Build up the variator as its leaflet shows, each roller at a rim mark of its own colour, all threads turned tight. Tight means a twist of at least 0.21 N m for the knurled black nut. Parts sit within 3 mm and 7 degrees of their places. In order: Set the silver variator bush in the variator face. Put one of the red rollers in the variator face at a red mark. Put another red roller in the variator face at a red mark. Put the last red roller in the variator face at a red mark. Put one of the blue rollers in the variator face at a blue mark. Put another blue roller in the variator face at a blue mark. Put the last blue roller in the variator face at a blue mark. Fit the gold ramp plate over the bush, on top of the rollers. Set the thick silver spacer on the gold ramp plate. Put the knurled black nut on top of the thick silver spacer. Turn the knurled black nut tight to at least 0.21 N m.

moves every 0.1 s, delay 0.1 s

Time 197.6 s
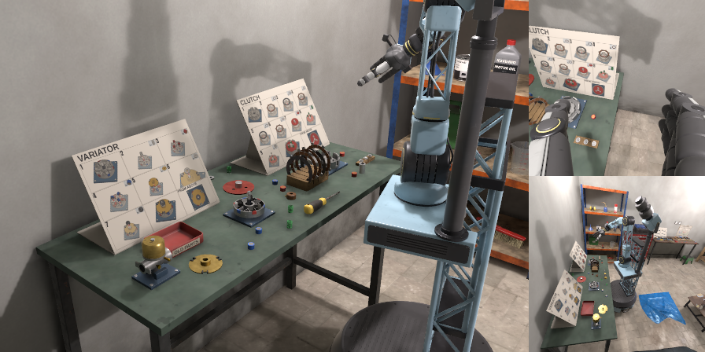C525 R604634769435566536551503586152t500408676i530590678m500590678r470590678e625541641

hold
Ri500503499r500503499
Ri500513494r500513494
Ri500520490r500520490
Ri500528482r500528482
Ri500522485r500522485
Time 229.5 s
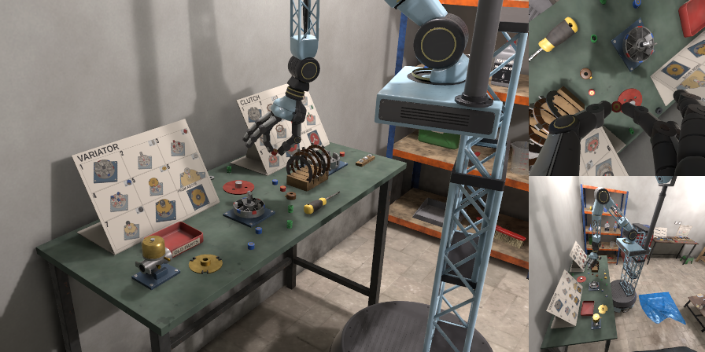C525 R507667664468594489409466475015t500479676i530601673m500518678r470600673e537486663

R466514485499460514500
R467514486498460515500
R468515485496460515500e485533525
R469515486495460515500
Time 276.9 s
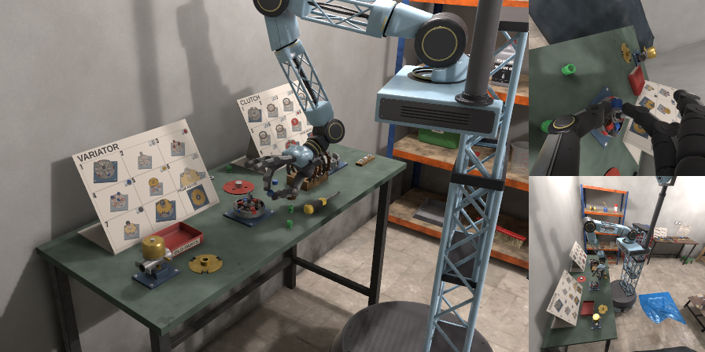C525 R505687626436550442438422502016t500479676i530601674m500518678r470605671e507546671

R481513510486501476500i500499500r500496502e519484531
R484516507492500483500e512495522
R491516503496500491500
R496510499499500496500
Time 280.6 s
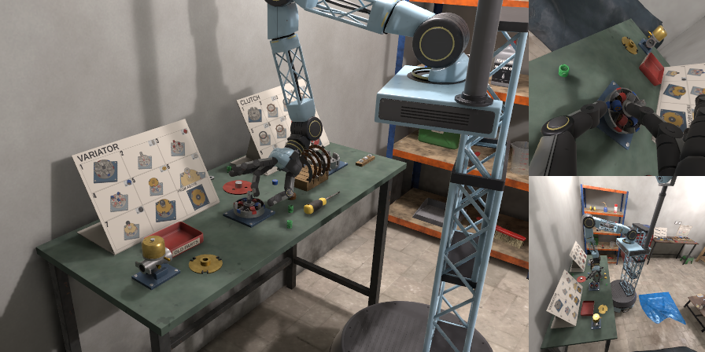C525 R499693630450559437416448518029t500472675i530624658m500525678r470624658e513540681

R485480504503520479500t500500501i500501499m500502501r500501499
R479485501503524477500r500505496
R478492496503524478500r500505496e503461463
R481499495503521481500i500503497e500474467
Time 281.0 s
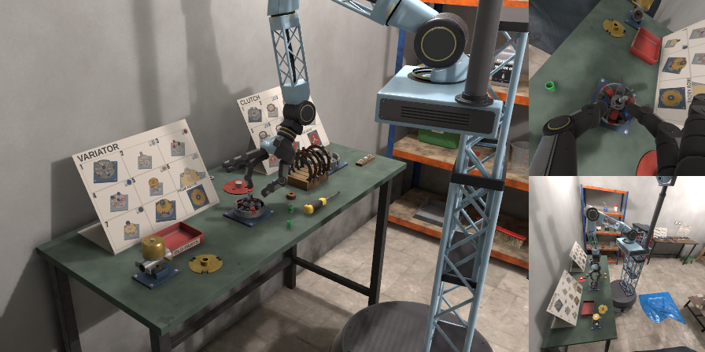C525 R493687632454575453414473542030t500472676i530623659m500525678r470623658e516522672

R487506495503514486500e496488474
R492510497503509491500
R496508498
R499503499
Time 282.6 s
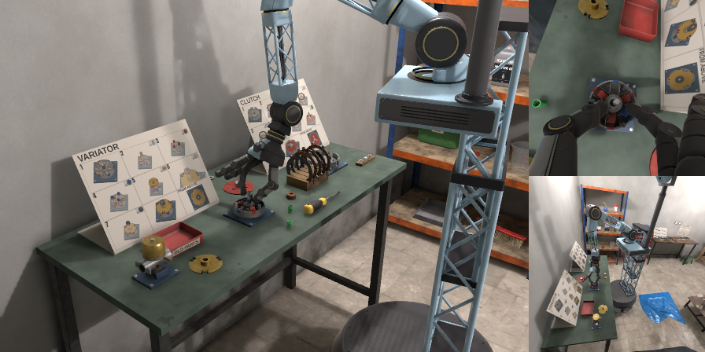C525 R489692631460585464419486557030t500472676i530622659m500526678r470623658e514518661

R500500500
hold
hold
hold
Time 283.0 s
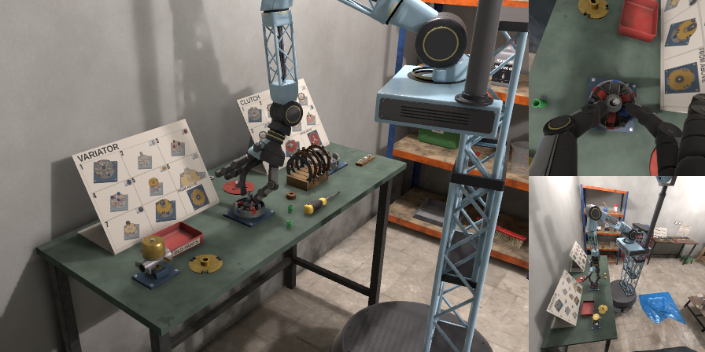C525 R489692631460585464419486557030t500472676i530622659m500526678r470623658e514518662

hold
hold
R501492501500500501500
R502485505500501504500
R506481514500502510500
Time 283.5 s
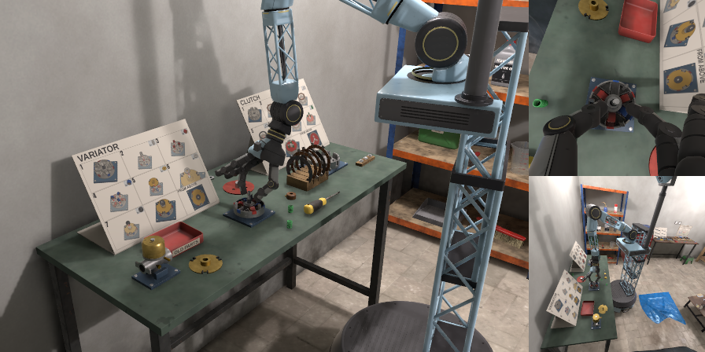C525 R489690632460584464419486557030t500472676i530622659m500526678r470623658e514517662

R510483522502504517500
R512489528506506522500e494519509
R512494529511508524500e493533523
R512497528517509522500e494540529
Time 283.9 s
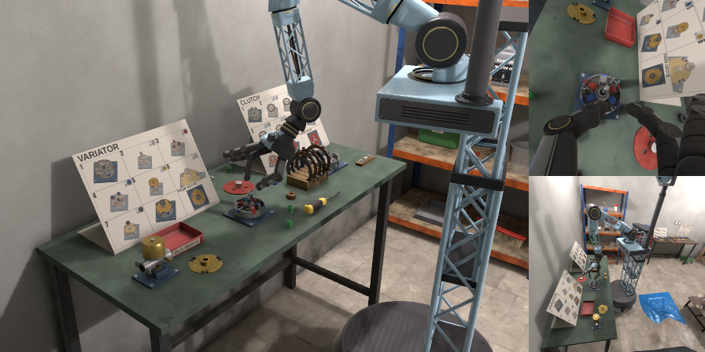C525 R492684640439574472429464561030t500472676i530622659m500526678r470623658e515518664

R511498526523511518500e487539510
R510499522526512514500e482539493
R508499517527513508500e486533495
R507499516528514502500e494529505
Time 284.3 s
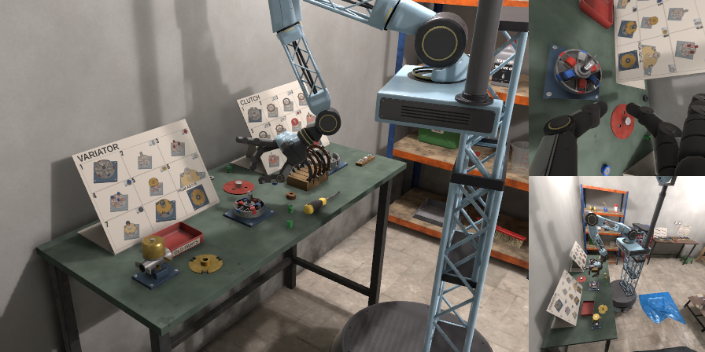C525 R495682650421562502449432553030t500472676i530622659m500526678r470623658e510532669

R507499517527514498500e497525509
R507501515527514494500e498523513
R505502514526515490500e500522516
R505503516525515485500e504523521
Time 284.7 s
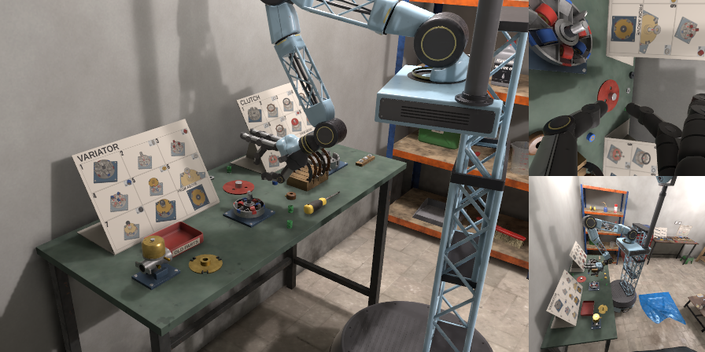C525 R498682658428557539454418534030t500472676i530622659m500526678r470623658e509541672

R505504517523516481500e506524525
R505505518521517477500e505521520
R504506518518517473500e501511507
R502507519514516470500e498502496
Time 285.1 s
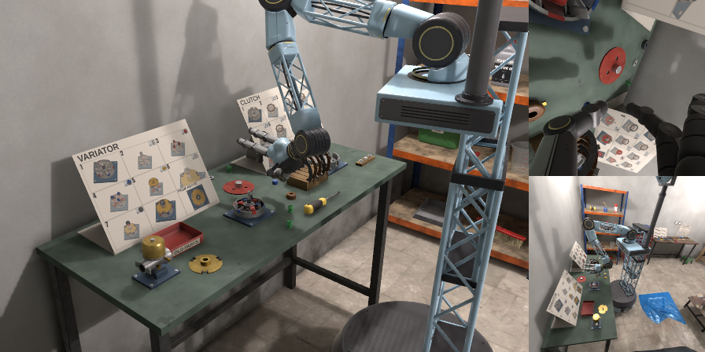C525 R500684666456556570437425521030t500472676i530622659m500526678r470623658e511550681

R502509518508517467500e500498500
R502510520501518464500e506499512
R503512523491519466500
R504514525482520471500
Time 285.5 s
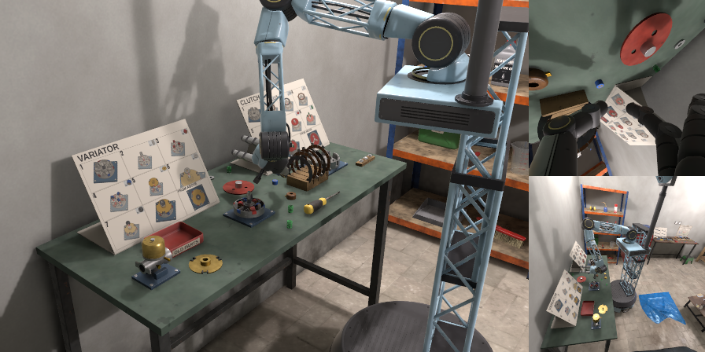C525 R503687674501560580415459532030t500472676i530622659m500526678r470623658e511550682

R504516524477519479500
R505518522476517488500
R504519516480513495500
R503518510487508499500e523515532
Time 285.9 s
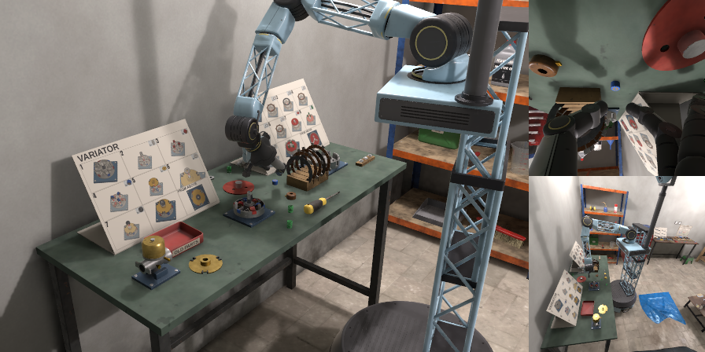C525 R505694683536576555420495560030t500472676i530622659m500526678r470623658e522552700

R501514505494504501500e513512518
Re505506507
hold
hold
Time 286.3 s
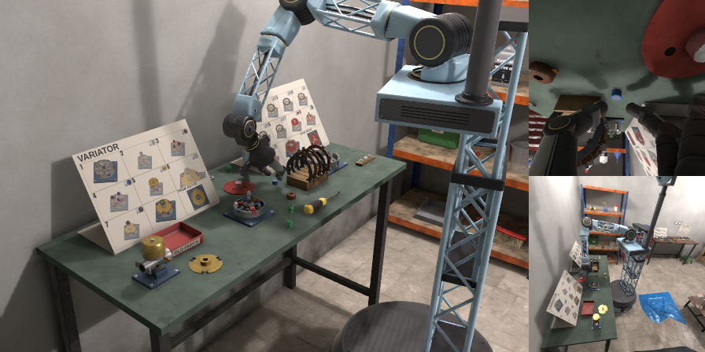C525 R506699684539580546423501564030t500472676i530622659m500526678r470623658e529556709

hold
R500501500
R500503500
R500505500
R500506500
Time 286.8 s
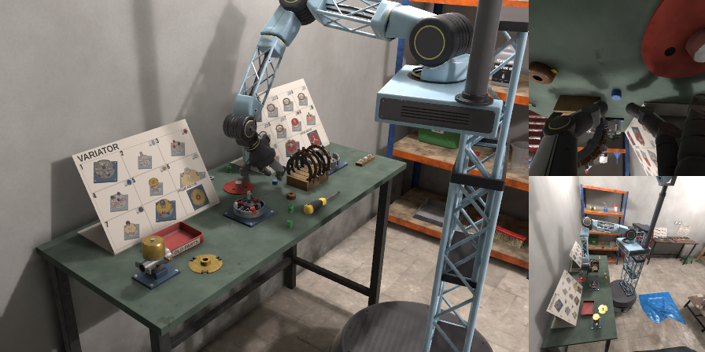C525 R506700684539580546423500564030t500472676i530622659m500526678r470623658e529556709

R501506500
R501506500
R500506500
R500505500
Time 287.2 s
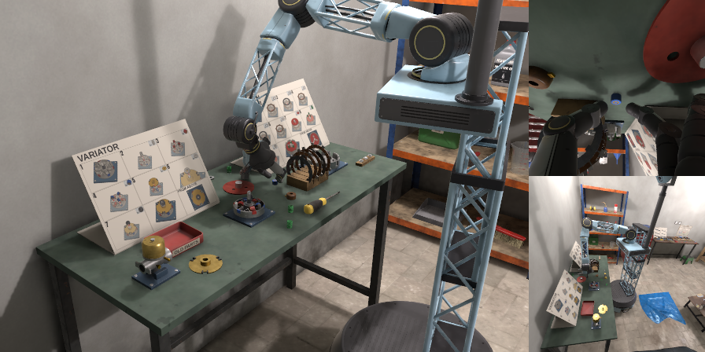C525 R506702684539580546423500564030t500472676i530622659m500526678r470623658e528558708

R500505500
R500504500
R500503500
R500502500
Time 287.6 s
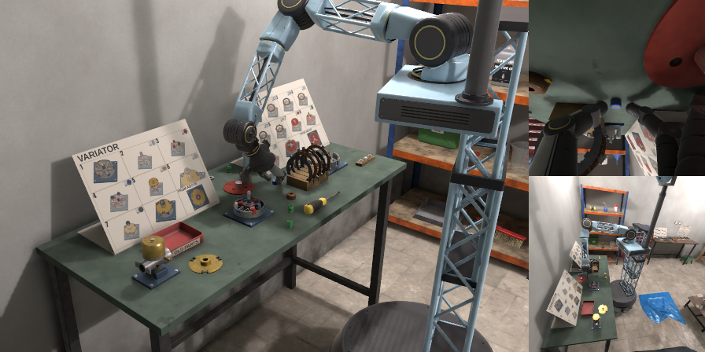C525 R506704684539580546423500564030t500472676i530622659m500526678r470623658e528560708

R500502500
R500502500
R500500500t500499500
hold
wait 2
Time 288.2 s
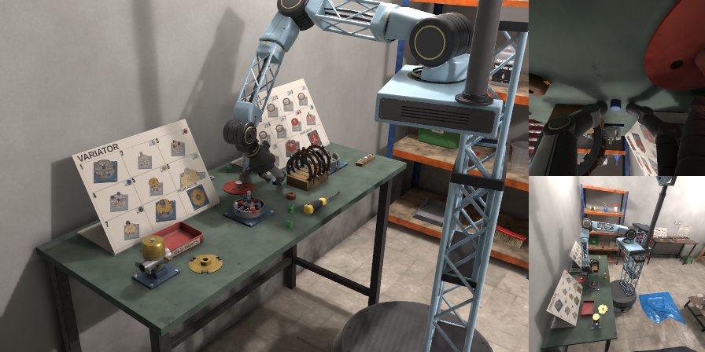C525 R506705684539580546423500564031t500472676i530622659m500526678r470623658e527560708

hold
hold
R501500500
R502500501t500499499
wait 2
Rt500501500
Rt500501501
hold
Rt500502500i500503498m500496499
Rt500505500m500492500
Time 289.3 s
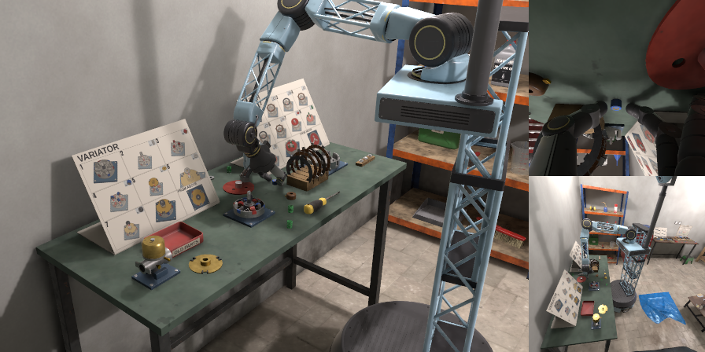C525 R506705685539580546423500564031t500472676i530622659m500526678r470623658e528560708

Rt500508500m500489500
Rm500495500
Rt500505500m500495500
Rt500501499m500497499
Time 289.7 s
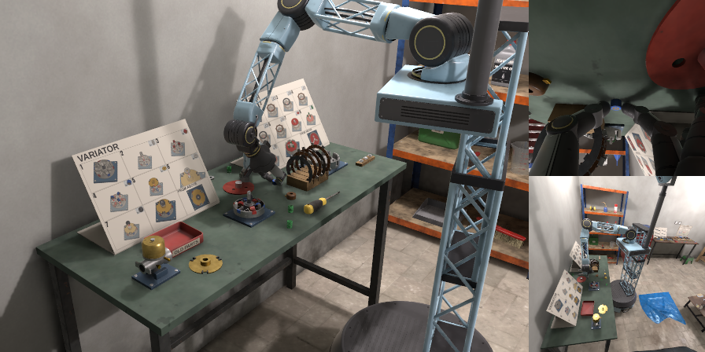C525 R506705685539580546423500564018t500477676i530624657m500518678r470623658e528560708

Rt500504498i500496504m500491497r500499501
Ri500493506m500491496r500495505
R500499500i500493506m500493498r500493506
R500497500t500503499i500493505m500495498
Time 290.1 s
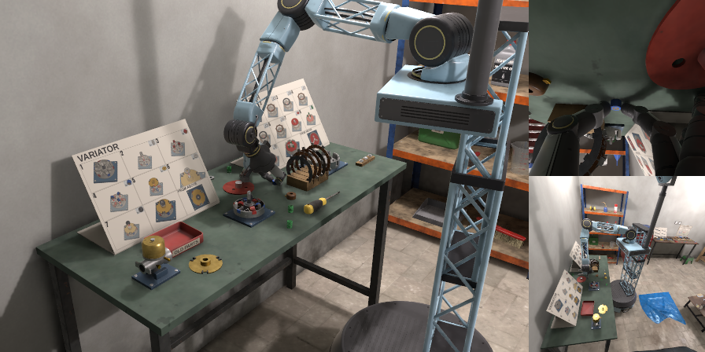C525 R506705685539580546423500564016t500478676i530622660m500516678r470622660e528560708

R499491498i500493505r500496503
R499485496t500504499i500494505r500499501
R496478488502500499500i500495504
R493474476505500499500r500499500
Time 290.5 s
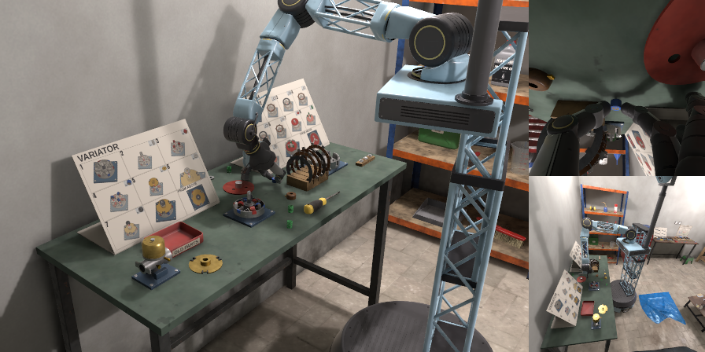C525 R506701684538580546423500564016t500478676i530614665m500517678r470615665e528557708

R488470463510502501500i500501499r500500499
R487468453514506504500i500502499r500500499
R488469448517511509500i500501499m500494498r500495503e471490454
R490471449519517515500m500493498
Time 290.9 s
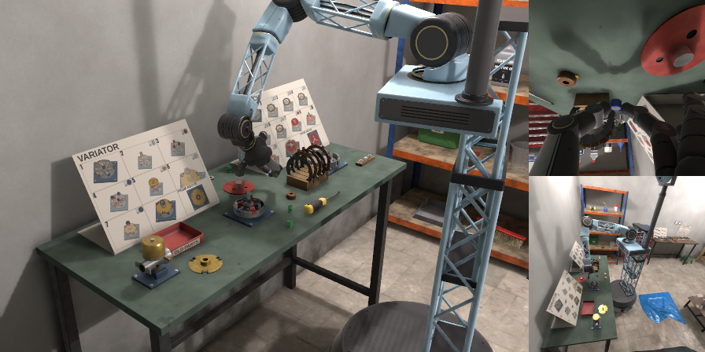C525 R502690671539575554426490566016t500478676i530613667m500517678r470615664e520551696

R493475451520519520500t500505499r500494504
R492478451521519523500t500505498i500496503m500492497r500493504
R490483449521516525500i500494504r500493504
R487488447520512526500i500494504r500494504e477499437
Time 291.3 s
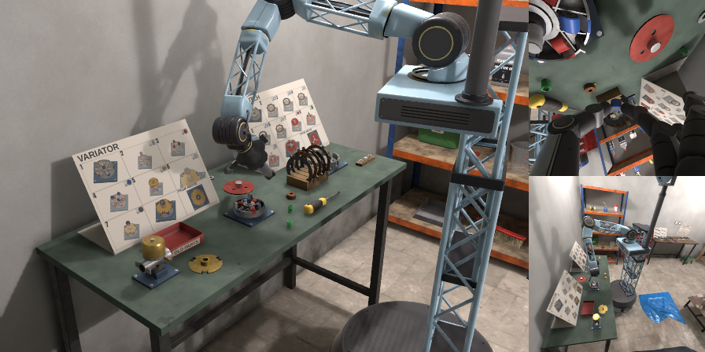C525 R499679651534568564451455574015t500478676i530612667m500516678r470609669e509547677

R485495446518508527500i500497502r500495503e479505434
R483502446516505528500i500498501r500496502e481511430
R480509448515503530500e484516427
R478515451513501532500
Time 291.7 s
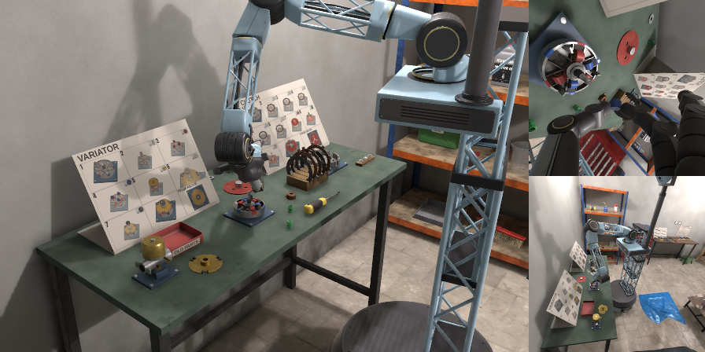C525 R492676630520561577484424563015t500478676i530606671m500516678r470602673e500548650

R480520461510499535500i500498501r500499501
R484522474506496537500
R491523490502493537500i500497501
R496524503499491534500e499517479
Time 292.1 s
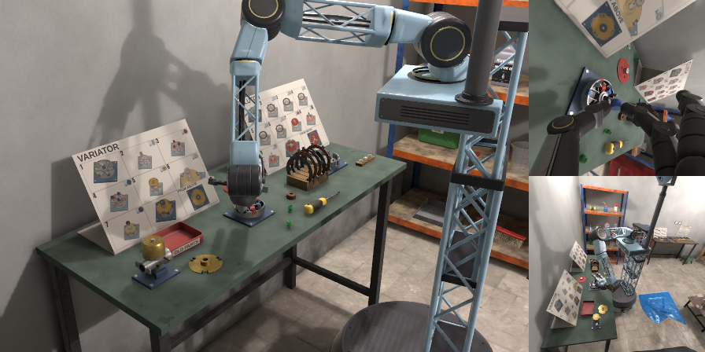C525 R483683613493551586523417551015t500478676i530604672m500516678r470600674e497556624

R500524510498492527500i500497501e499518489
R501523510497495517500
R501517506498497508500
R501508502
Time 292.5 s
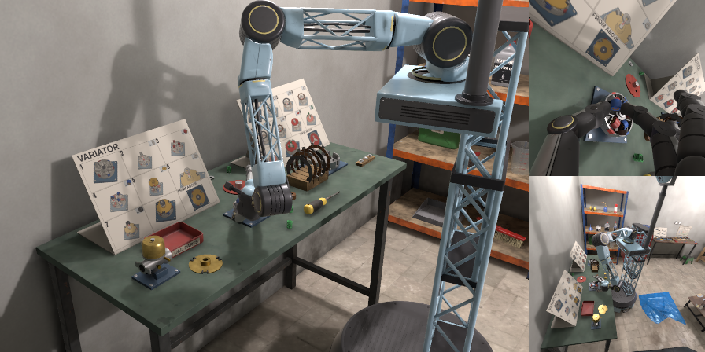C525 R482693615467545583547432556015t500478676i530601673m500516678r470600674e496563617

Rt500504499i500502499m500495499r500502499
R500500501i500505498m500496499r500506497
Ri500507496r500507496
Ri500506496m500495498r500507496
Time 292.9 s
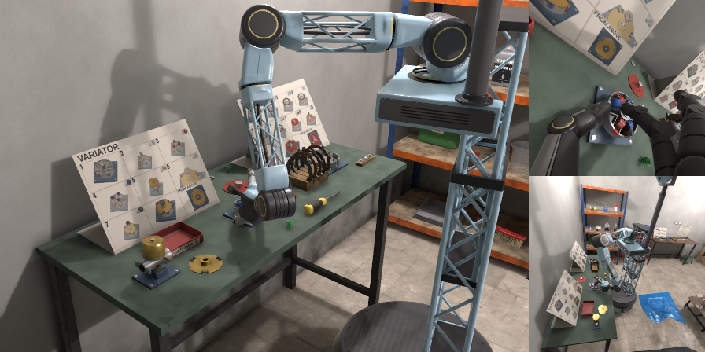C525 R482695615465545582548433557016t500478676i530602673m500517678r470602673e496564616

Rt500503499i500505497r500505497
R500501501
R500503501500499501500
R500504502
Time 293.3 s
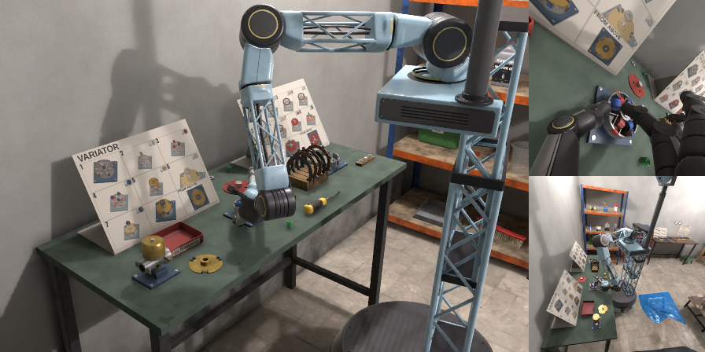C525 R482695615465545582548433557016t500478676i530609668m500517678r470609669e496564616

R500504501
R500504501
R500504501r500501499
hold
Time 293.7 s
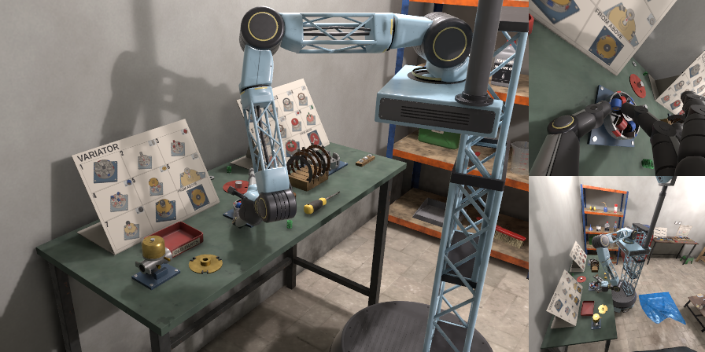C525 R482697616464544582548434557016t500478676i530610668m500517678r470609669e496566616

hold
hold
Rt500502499m500497499
Rt500501500m500499500
Rt500499500m500501500
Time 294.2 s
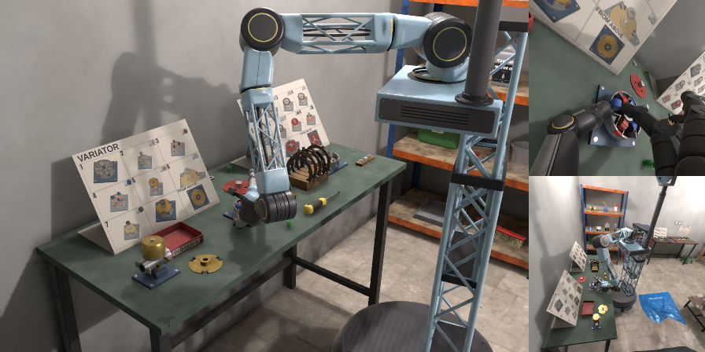C525 R481697616464544582548434557016t500478676i530610668m500517678r470610668e496566616

Rt500499500
Rt500498500m500501500
Rm500501500
Rt500494500i500501499m500505500
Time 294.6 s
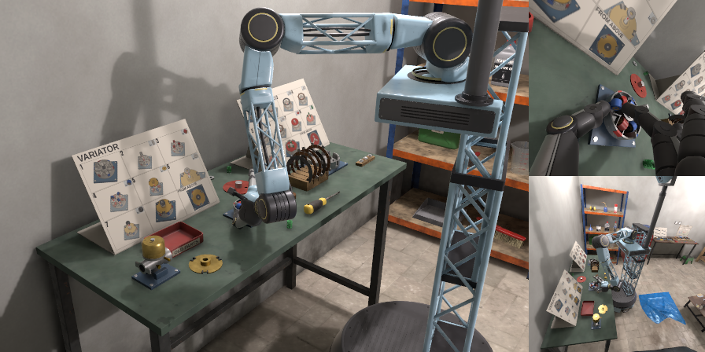C525 R482697616464544582548434557019t500476676i530610668m500518679r470610668e496566616

Rt500493500i500508495m500509500r500507495
Rt500495500i500511492r500511492
Rt500498500i500511492r500511492
Rr500509493
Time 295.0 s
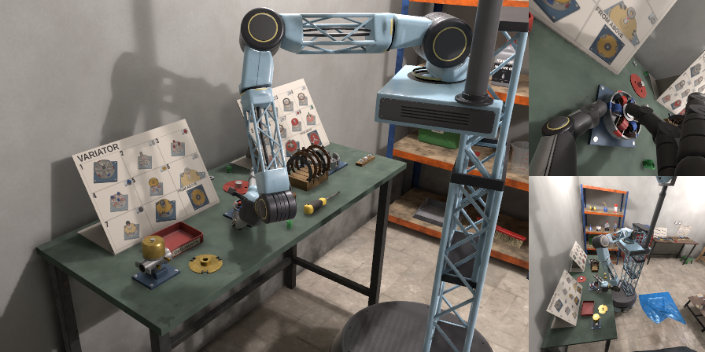C525 R482697616464544582548434557033t500470676i530618663m500526679r470617663e496566616

Ri500505496
Ri500505496
hold
Rr500501499
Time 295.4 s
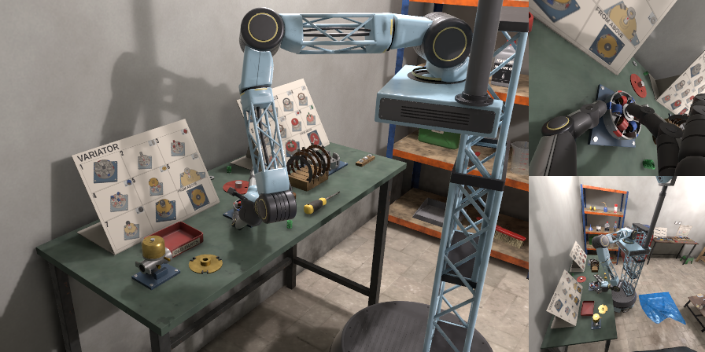C525 R482697616464544582548434557034t500470676i530623659m500527679r470624657e496566616

Ri500502498
hold
R500498500
R499491498
R498483495500499500500i500503497
R494476484499496498500
R491473474498492496500
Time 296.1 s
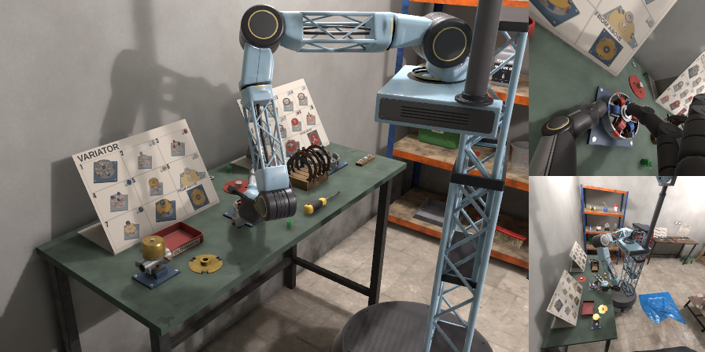C525 R481695616463544582548434557034t500470676i530623659m500527679r470624657e496563616

R489473469497487494500
R490475471496481491500
R493479479495473488500
R495484486496466486500
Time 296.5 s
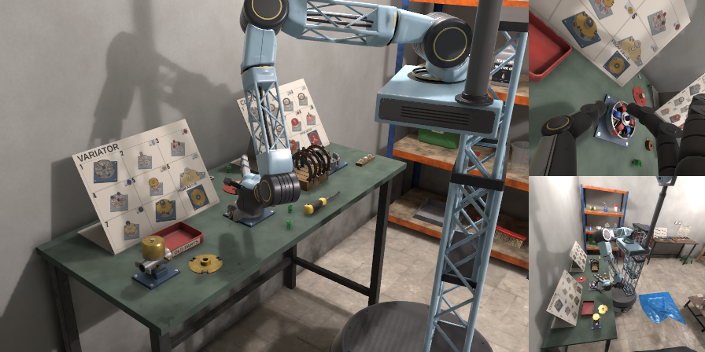C525 R477684604454551573531433567034t500470676i530622659m500527679r470624657e498550614

R498491493497465486500e508460525
R499495497498468486500e508466528
R499498500498475488500
R499499500498482492500
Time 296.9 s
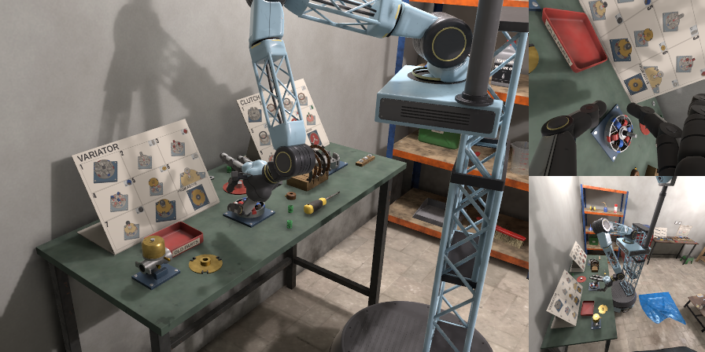C525 R475679599438564545485434573034t500470676i530622659m500528679r470624657e501534622

R500500500499491496500
R500500500500497498500
hold
R500500501
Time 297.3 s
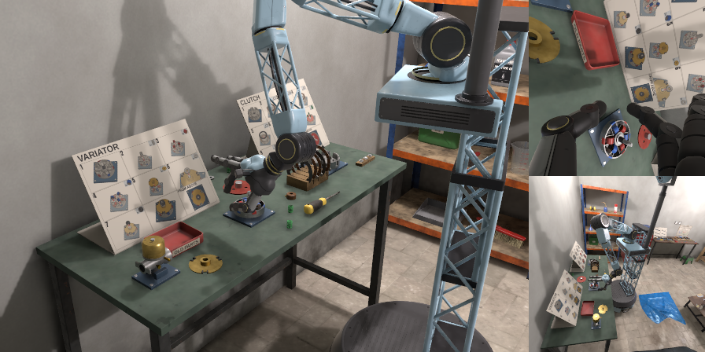C525 R475679598436569534468436570034t500470676i530622659m500528679r470624657e503529626

hold
hold
hold
Rt500491503m500509502
Rt500473506m500529505
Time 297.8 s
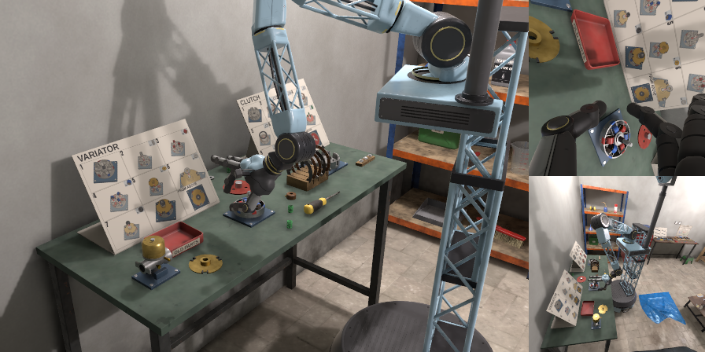C525 R475679599437569534468436570034t500470676i530622659m500528679r470624657e503529627

Rt500449503m500544503
Rt500447498m500552497
Rt500459494m500538494
Rt500479494
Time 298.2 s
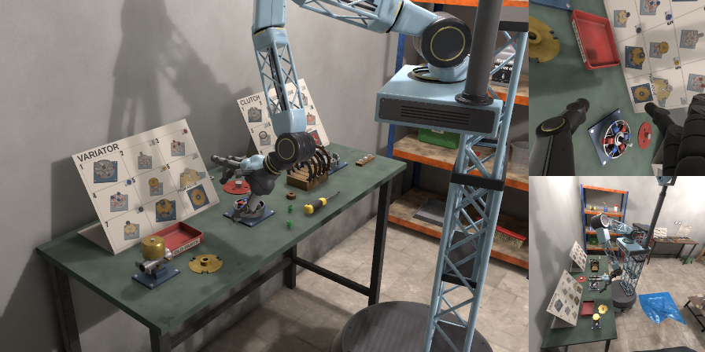C525 R475679599437569534468436570116t500430682i530622659m500569683r470624657e503529627

Rt500490497m500508498
Rt500495498
R500500500500499500500t500499499i500502498m500498500
R500500498499495498500t500505499m500493500
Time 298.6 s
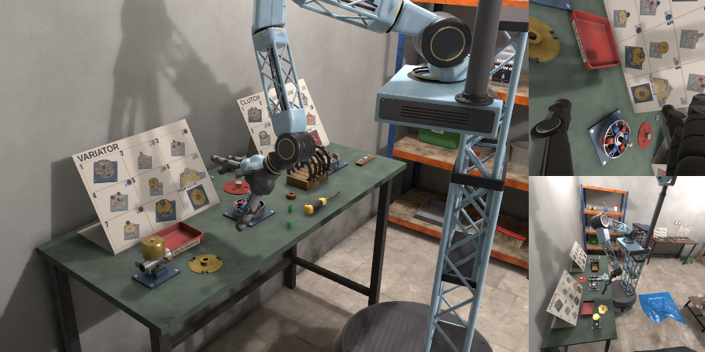C525 R475679599437569534468436570152t500408677i530622659m500591678r470624657e503529627

R500499495499490496500t500508500m500490500
R499498492499483493500t500510500i500503497m500490500
R499498488500476491500t500510500m500490500
R498497484502470489500t500509499m500490499
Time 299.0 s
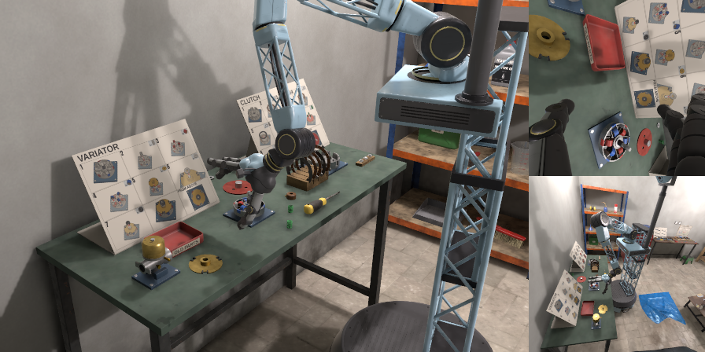C525 R475679597436573525456439566141t500416677i530621660m500580678r470624657e504526629

R499497481504466488500t500507499m500489499
R498497478507464488500t500506499m500489499
R497497477509463489500t500506500m500489500
R497497475510463490500t500507500m500489501
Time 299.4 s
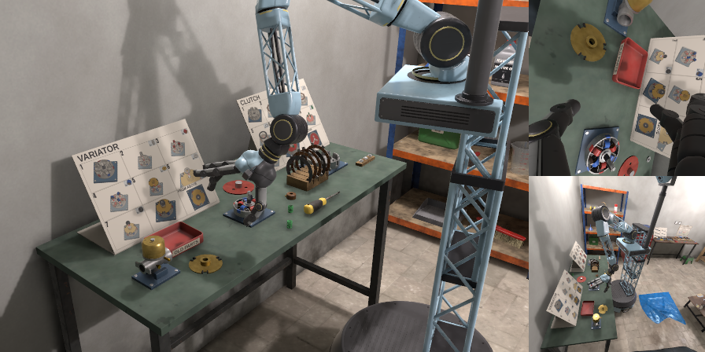C525 R474679589442582503424445534118t500425676i530621660m500567678r470624657e509515630

R496498475510464491500t500508500m500489501
R496499474510464492500t500509500m500489500
R495499474510464493500t500509500m500488499
R495500474510464494500t500509500m500488494
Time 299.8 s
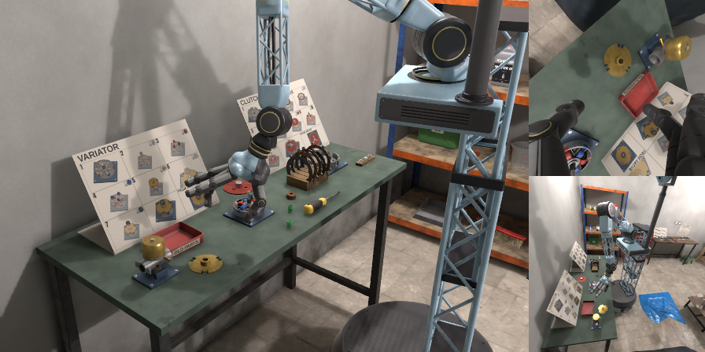C525 R473678578455589489413454483098t500433676i530621660m500554678r470624657e514507620

R494501475510463495500t500509500m500489489
R495503475510463495500t500510500m500489485
R495505476511463496500t500510500m500490488
R495507476511464496500t500509498m500491492
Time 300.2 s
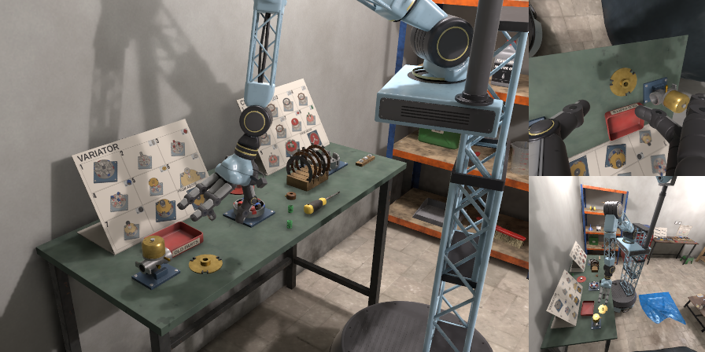C525 R471679568470594483432466435072t500443676i530621660m500538668r470624657e517504605

R494509477510465496500t500510494m500497497
R491512480510469495500t500511489m500498499
R487516484510475494500t500511485m500498500
R480523489509488492500t500510487e496532464
